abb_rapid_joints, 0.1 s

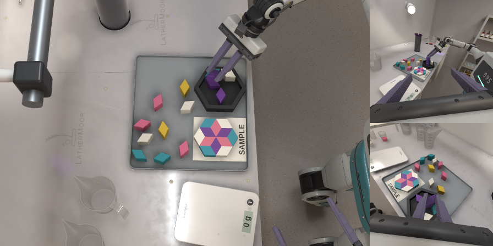R joints 119 88 -113 111 -78 57 -15, 495 -358 1010, 52 36 -77, 58 -82 0, 25. L joints 40 42 4 135 -73 83 16, 345 96 1184, 23 -91 -36, -88 -35 33, 128. Torso joints 349. Camera 635 259 2414, -3 -32 -95, -100 8 0
T_ROB_R: MoveAbsJ [119.4,88.2,-113.4,111.3,-77.9,56.9,-14.6], vmax, fine, tool0;
T_ROB_R: g_MoveTo 25.4;
T_ROB_L: MoveAbsJ [40.1,42.1,3.9,134.7,-72.8,82.9,16.4], vmax, fine, tool0;
T_ROB_L: g_MoveTo 128.0;
Set_torso [349.3];

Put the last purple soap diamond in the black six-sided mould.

T_ROB_R: MoveAbsJ [118.8,90.1,-112.5,109.7,-70.4,60.3,-28.5], vmax, fine, tool0;
T_ROB_R: g_MoveTo 20.5;
